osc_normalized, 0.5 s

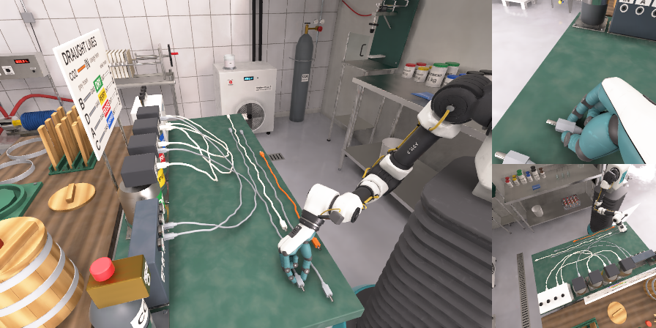R 454 -255 815, 21 49 -85, 92 -40 0, 4, tips 15 32 124, 16 58 125, 7 44 69, -10 40 61, -21 40 55. Base. Camera 793 -27 1444, -49 -67 -56, -80 60 -1

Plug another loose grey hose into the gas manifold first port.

[0.002, -0.010, 0.116, 0.000, 0.000, 0.000, 1.00, 0.000, 0.000, 0.000, 0.000, 0.000, 0.000, 0.001, 0.002, -0.030, 0.001, 0.005, -0.019, -0.003, 0.013, -0.021, 0.000, 0.000, 0.000]
